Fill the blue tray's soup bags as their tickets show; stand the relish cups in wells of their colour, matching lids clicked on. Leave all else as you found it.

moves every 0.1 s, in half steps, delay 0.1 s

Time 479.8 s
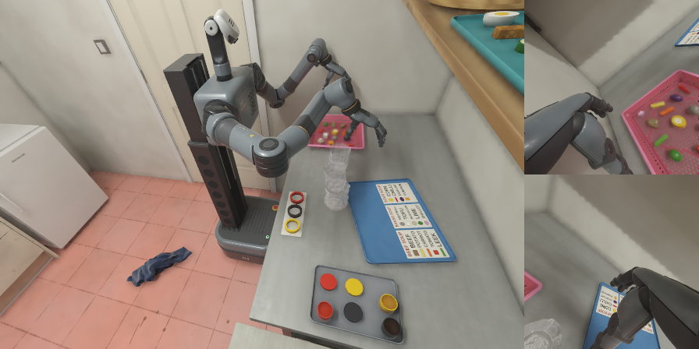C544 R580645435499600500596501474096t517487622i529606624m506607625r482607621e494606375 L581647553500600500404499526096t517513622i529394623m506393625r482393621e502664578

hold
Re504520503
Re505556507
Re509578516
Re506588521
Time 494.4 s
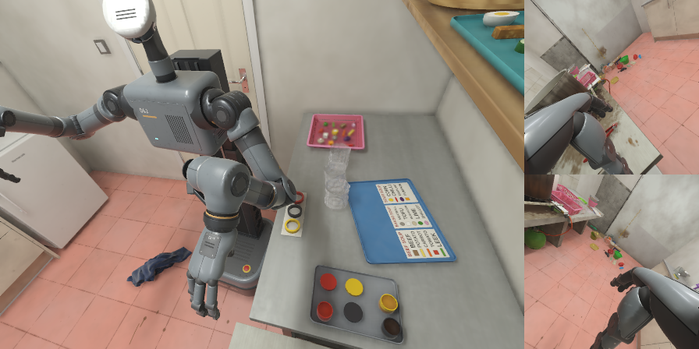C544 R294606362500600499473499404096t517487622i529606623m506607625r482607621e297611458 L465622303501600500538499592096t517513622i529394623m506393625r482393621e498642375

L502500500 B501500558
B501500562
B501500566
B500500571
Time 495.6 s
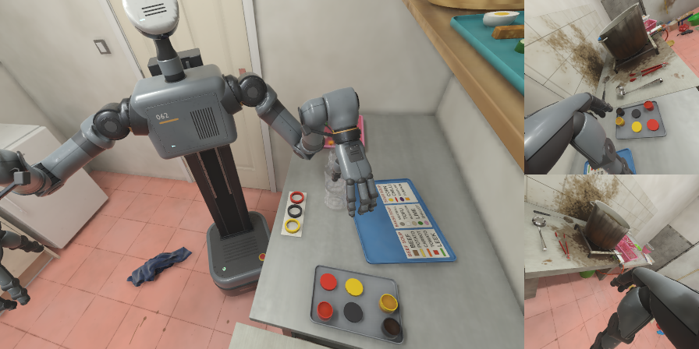C544 R371606301500600500536500407096t517487622i529606623m506607625r482607621e315611380 L543623356500600501475499597096t517513622i529394623m506393625r482393621e526642434

B501500587
B501500586
B501500586
B501500584
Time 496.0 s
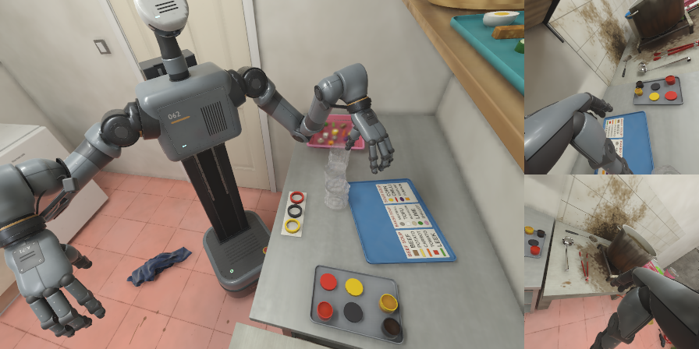C544 R411606293500600500559500419096t517487622i529606623m506607625r482607621e336611354 L563623390500600501451499587096t517513622i529394623m506393625r482393621e526642462

B500500583
B500500580
B500500578
B501500574
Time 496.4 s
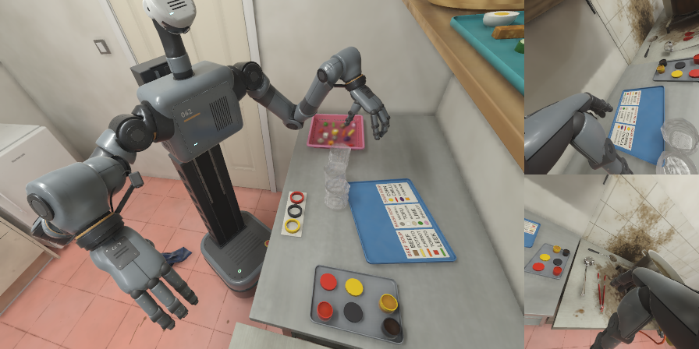C544 R449606294500600500577500436096t517487622i529606623m506607625r482607621e362611335 L572623426500600501431499572096t517513622i529394623m506393625r482393621e519642486

B501500571
B501500567
B500500563
L498498500 B500500559
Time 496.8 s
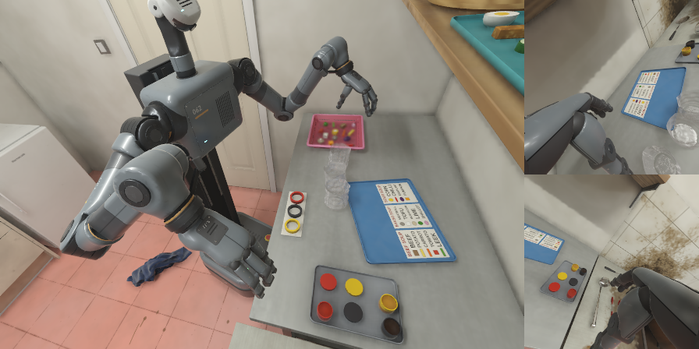C544 R478606302500600500588500452096t517487622i529606623m506607625r482607621e387611325 L574623455500600501419499558096t517513622i529394623m506393625r482393621e509642506

B500500554
B501500549
R498500498 L500500498 B501500543
B500500538
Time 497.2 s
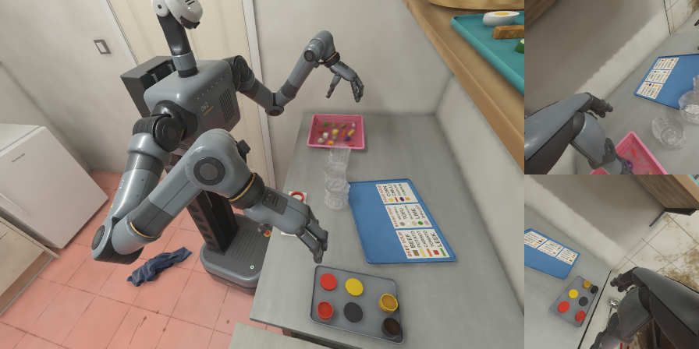C544 R504606315500600500595500470096t517487622i529606623m506607625r482607621e408611320 L569622483499600501409499541096t517513622i529394623m506393625r482393621e498642519

L500500498 B500500532
B500500527
B500500520
L500500498 B500500515
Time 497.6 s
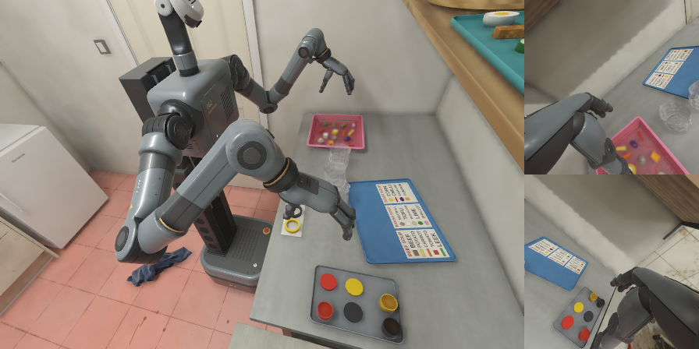C544 R517606324500600500598500480096t517487622i529606623m506607625r482607621e421611319 L565623498499600501405499532096t517513622i529394623m506393625r482393621e490642526

R498500498 L501500496 B500500508
hold
hold
B500500500
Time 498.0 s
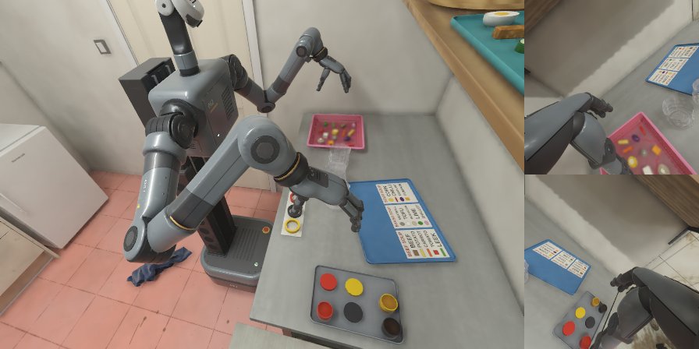C544 R520606326500600500598500483096t517487622i529606623m506607625r482607621e424611319 L563623501499600501404499529096t517513622i529394623m506393625r482393621e488642528

Lm500503500
Lm500519498r501513502
Lm500547484r504545493
Li500501500m500556461r505560469
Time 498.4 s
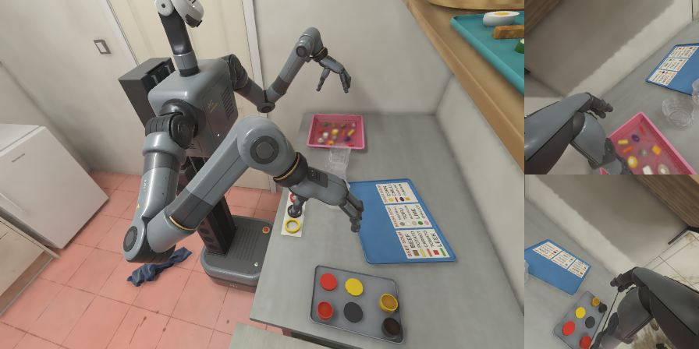C544 R520606326500600500598500483096t517487622i529606623m506607625r482607621e424611319 L563623501499600501404499529096t517513622i529394623m506399624r482396622e488642528

Lm500540455r503548451
Lm500516468r501522455
hold
Lm500501496
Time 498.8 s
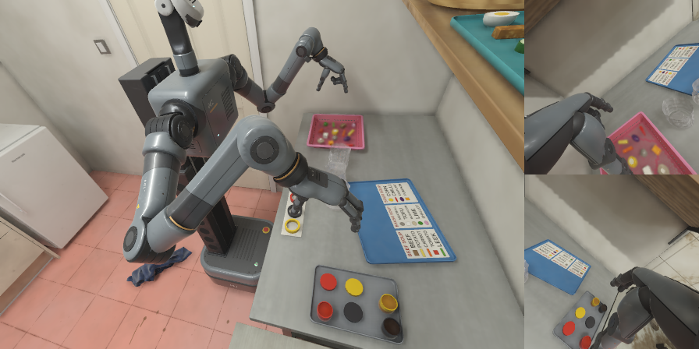C544 R520606326500600500598500483096t517487622i529606623m506607625r482607621e424611319 L563623501499600501404499529071t517513622i529395624m506455579r487459577e488642528

Lt500499500i500503501r500500497
L505516507500504500500t500494502i499512502m500500499e486500512
L510536514500510500500t500488502i498516501e469498529
L518562525500520500500t500486501i499513500e456504529
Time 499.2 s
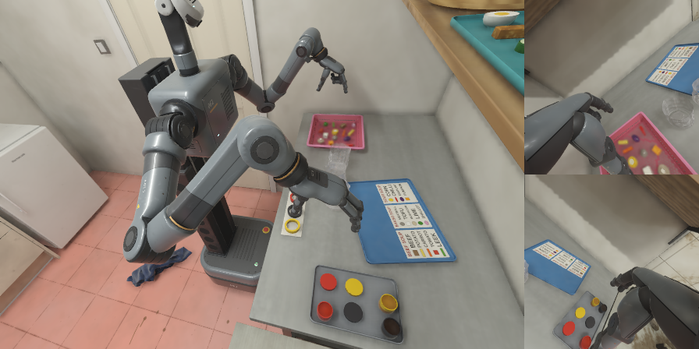C544 R520606326500600500598500483096t517487622i529606623m506607625r482607621e424611319 L564624502499600501405499530067t517512622i529399625m506456575r487460567e487642529

L524586537498526500500t500489500i499510500e454512516
L529600542498530500500t500491499i499510500
L531604542500530498500t500489500i500505500
L530604540500530498500t500494500i500504500
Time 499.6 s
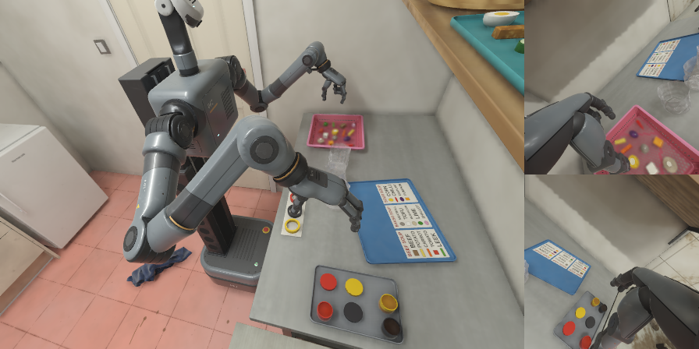C544 R520606326500600500598500483096t517487622i529606623m506607625r482607621e424612319 L568641509499600500412499547044t517496624i527416625m506456575r487459567e478643534

L529604542500532500500t500495500i500502500
L529600542500530500500t500497500
L528596539500528498500
L521578530500524498500t500498500i500504500
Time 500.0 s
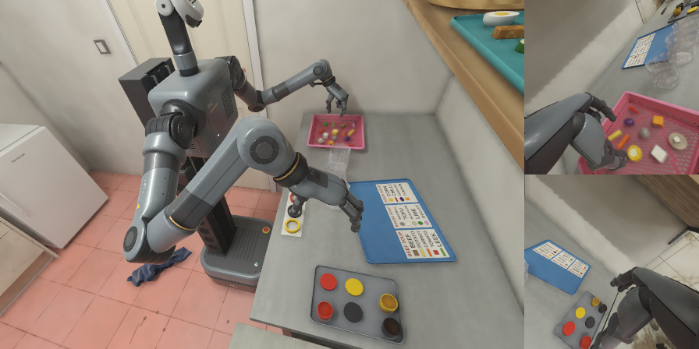C544 R520606326500600500598500483096t517487622i529606623m506607625r482607621e424611319 L574661517499600500423499564035t517489624i527420625m506456575r487459567e476643535

L515552521500516498500t500501500i500501500
L508526512500508498500t499500500i500499500
L503510505t499499500i500499500
Lt500499500i500499500
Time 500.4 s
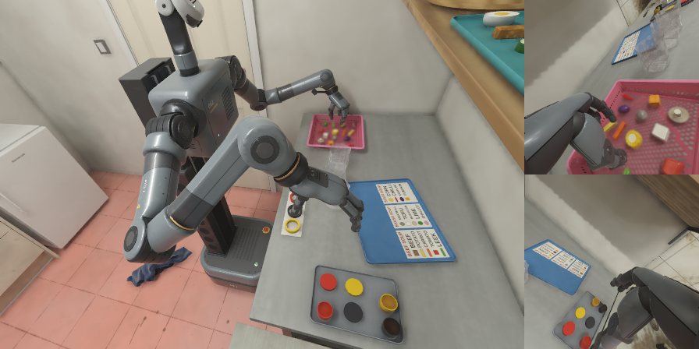C544 R520606326500600500598500483096t517487622i529606623m506607625r482607621e424611319 L578676523500600500434500575033t517488624i526422625m506456575r487459567e479642535

L500498500500500500500
hold
hold
L497518493500502500500
L496536487500504500500
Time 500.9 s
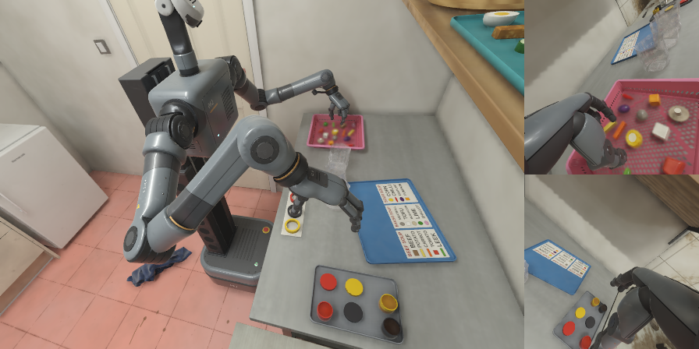C544 R520606326500600500598500483096t517487622i529606623m506607625r482607621e424611319 L579676523500600500434500575032t517487624i526421625m506456575r487459567e479642535

L494548487500506500500
L496548489
L497544493500502500500
L498534498
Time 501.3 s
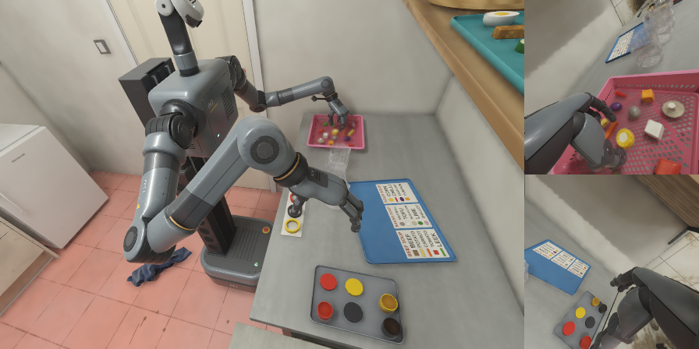C544 R520606326500600500598500483096t517487622i529606623m506607625r482607621e424611319 L578685520500600500437500578032t517487624i526421625m506456575r487459567e478643533

L500518498
L500506500
L500500500
hold
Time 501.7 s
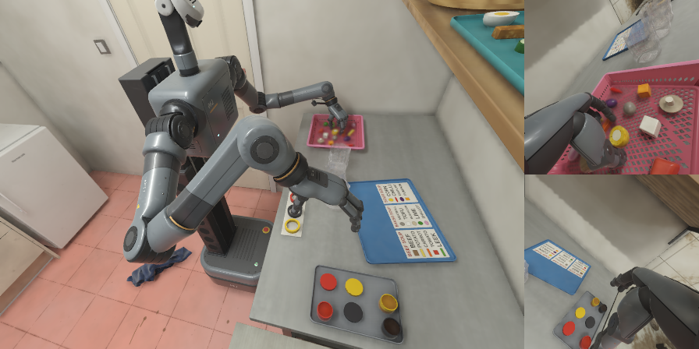C544 R520606326500600500598500483096t517487622i529606623m506607625r482607621e424611319 L578690520500600500437500578032t517487624i526421625m506456575r487459567e478644532

L500500500
L500504500
L500508500
L500508500
L500508500
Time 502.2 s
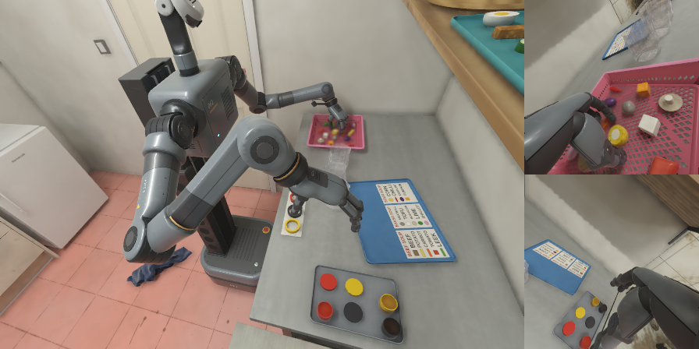C544 R520606326500600500598500483096t517487622i529606623m506607625r482607621e424611319 L578691520500600500437500578032t517487624i526421625m506456575r487459567e478644532

L500508498
L500510500
L500500500
Lt500499500
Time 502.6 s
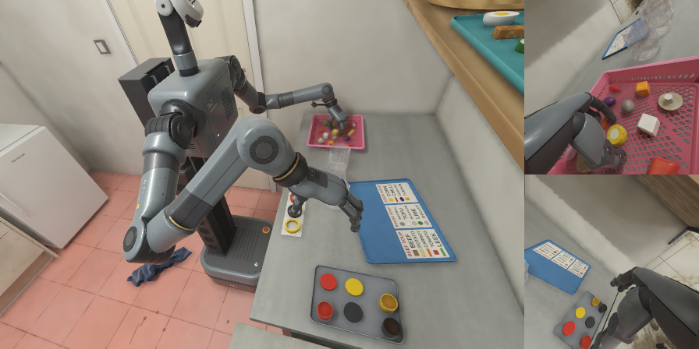C544 R520606326500600500598499483096t517487622i529606623m506607625r482607621e424611319 L578692520500600500437500578032t517487624i526421625m506456575r487459567e478644532

hold
hold
hold
hold
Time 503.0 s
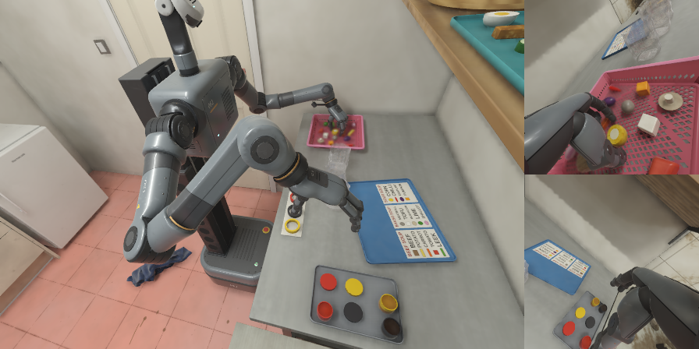C544 R520606326500600500598500483096t517487622i529606623m506607625r482607621e424611319 L578692520500600500437500578032t517487624i526421625m506456575r487459567e478644532

hold
hold
Lt500496500i500505500
Lt500490500i499510500
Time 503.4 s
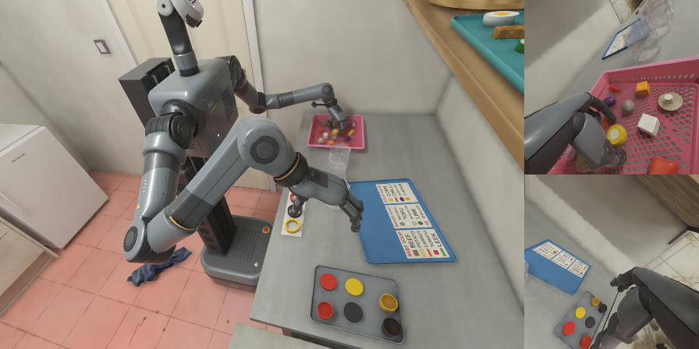C544 R520606326500600500598500483096t517487622i529606623m506607625r482607621e424611319 L578692520500600500437500578032t517487624i526421625m506456575r487459567e478644532

Lt500488500i499512500
Lt500489500i499511500
Lt500497500i499506500
Li500503499
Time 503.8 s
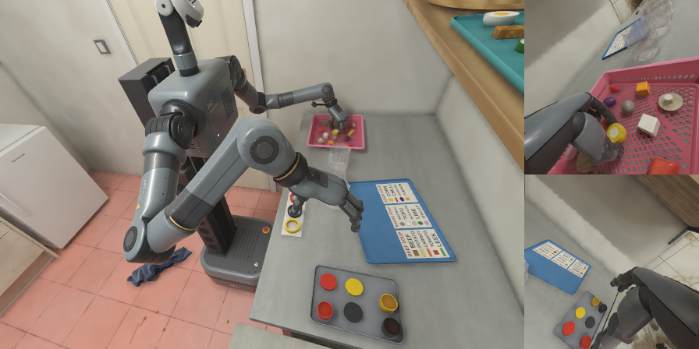C544 R520606326500600500598500483096t517487622i529606623m506607625r482607621e424611319 L578692520500600500437500578017t516477624i525431626m506456575r487459567e478644532

Lt501496499i500507498m500500497r500500498
Lt501493498i499508497r500500497
Lt501491498i499509498m500500497r500500497
Lm500500497r500500497
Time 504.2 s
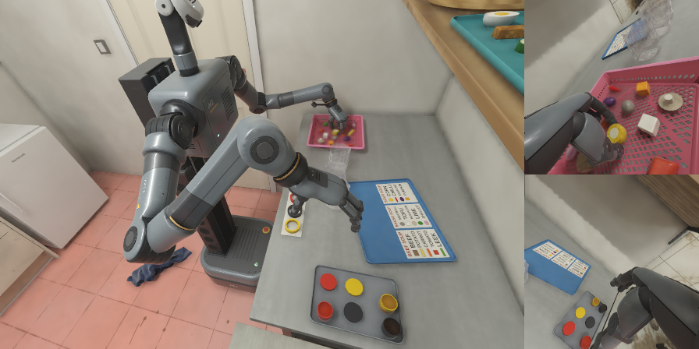C544 R520606326500600500598500483096t517487622i529606623m506607625r482607621e424611319 L578692520500600500437500578017t516478624i525433625m506456572r487459565e478644532

Lm500500497r500500497
Lm500500497r500500497
hold
L500490500t502491499m500500497r500500497
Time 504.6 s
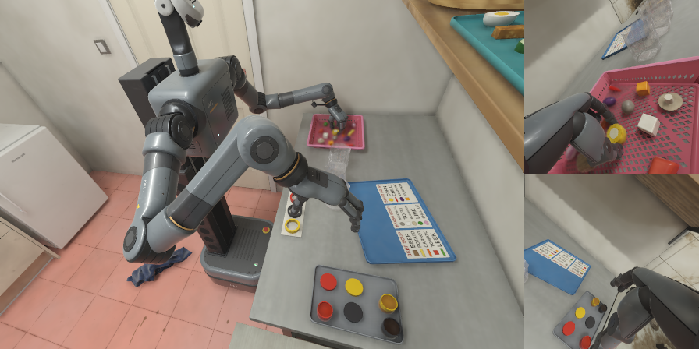C544 R520606326500600500598500483096t517487622i529606623m506607625r482607621e424611319 L578692520500600500437500578016t516477623i525433625m506456569r487459561e478644532

L500464500
L500436490
L502416464m500500497r500499498
L506414432500502500500
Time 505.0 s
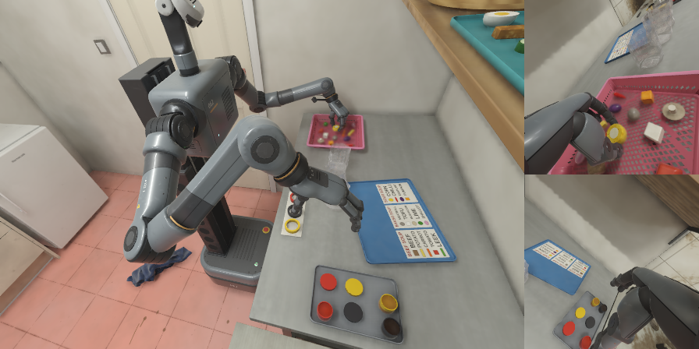C544 R520606326500600500598500483096t517487622i529606623m506607625r482607621e424611319 L578682518500600500437500578016t516477624i525433625m506456566r487459559e478643533

L511432402
L512450384500502500500m500499499r500499499
L513458378
L513460376500502500500
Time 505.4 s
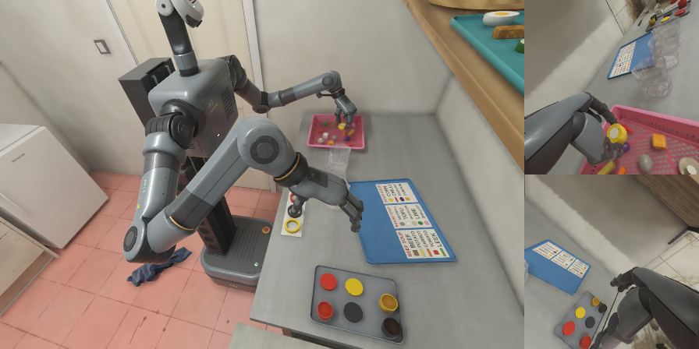C544 R520606326500600500598500483096t517487622i529606623m506607625r482607621e424611319 L580669496500600500438500579017t516477624i525433625m506455564r487458557e483643530

L512464374e543502449
L510474372500502500500e543502442
L510484372498504500500e541500440
L506492373
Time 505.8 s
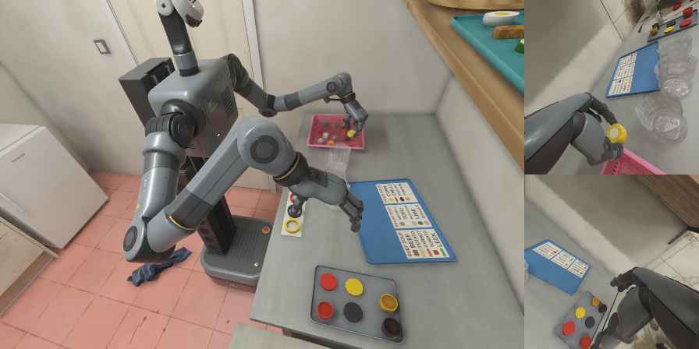C544 R520606326500600500598500483096t517487622i529606623m506607625r482607621e424611319 L583662469500600500439500580017t516477624i525433625m506455563r486458557e492644520

L494496373
L479498375500502500500
L463498376
L450498380500502498500
